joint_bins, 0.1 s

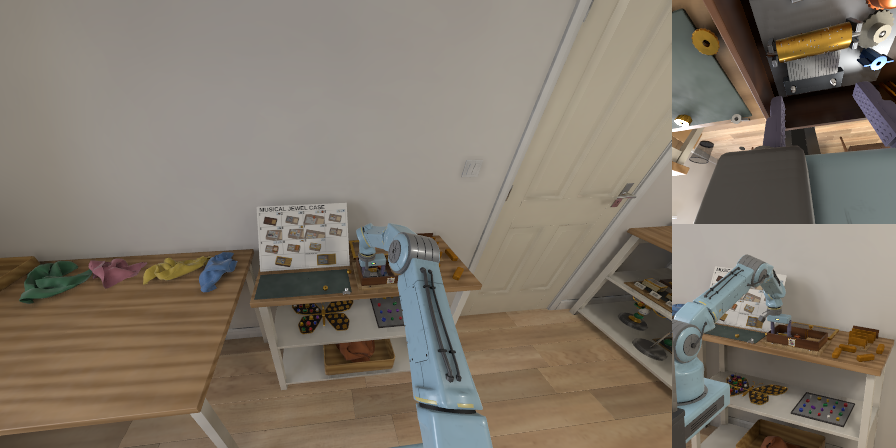R joints 10 63 18 62 -39 68 -9, 727 -21 853, 0 -2 -100, 1 -100 2, 68. Torso joints 524. Base. Camera 29 176 1535, 85 -8 -52, -10 -100 0

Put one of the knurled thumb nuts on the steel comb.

128 127 131 125 125 133 113 241 128 128 128 128
